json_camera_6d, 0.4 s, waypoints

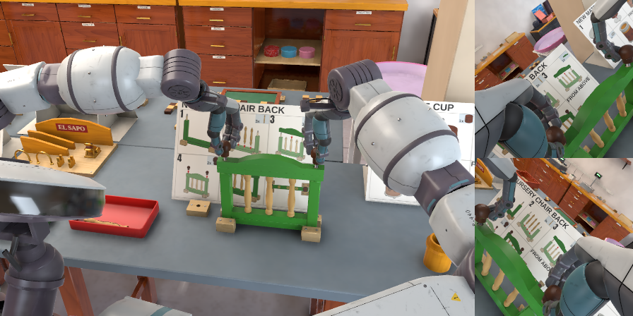R 194 -16 1108, 2 85 53, -16 -52 84, 21, tips 22 36 153, 34 77 154, 9 78 154. L -34 -33 1148, 2 85 53, -51 46 -72, 22, tips 21 -38 153, 34 -80 154, 9 -80 154. Camera 1634, -2 -85 -53
{"right": {"position": [0.194, -0.016, 1.108], "rotation": [-0.986, 0.105, -0.127, -0.163, -0.522, 0.837], "gripper": 0.021, "thumb": [0.022, 0.036, 0.153], "index": [0.034, 0.077, 0.154], "middle": [0.009, 0.078, 0.154]}, "left": {"position": [-0.034, -0.033, 1.148], "rotation": [0.859, 0.252, -0.444, -0.511, 0.464, -0.724], "gripper": 0.022, "thumb": [0.021, -0.038, 0.153], "index": [0.034, -0.080, 0.154], "middle": [0.009, -0.080, 0.154]}}

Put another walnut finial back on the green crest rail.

{"right": {"position": [0.193, -0.008, 1.113], "rotation": [-0.986, 0.105, -0.127, -0.164, -0.522, 0.837], "gripper": 0.006, "thumb": [0.023, 0.054, 0.147], "index": [0.032, 0.069, 0.152], "middle": [0.008, 0.068, 0.150]}, "left": {"position": [-0.035, -0.026, 1.152], "rotation": [0.860, 0.251, -0.444, -0.510, 0.463, -0.726], "gripper": 0.007, "thumb": [0.022, -0.056, 0.147], "index": [0.032, -0.071, 0.151], "middle": [0.009, -0.070, 0.151]}}
